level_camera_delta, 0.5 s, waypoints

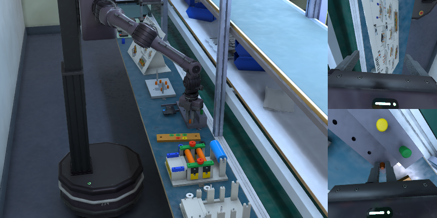R 129 1203 2095, -1 100 0, 88 1 -48, 14. L -75 922 2887, 0 100 0, -99 0 -11, 110. Base. Camera 1238, 0 48 88, 100 0 0

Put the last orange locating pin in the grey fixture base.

R500501500500500500486 L499500500500500500500 B500500500
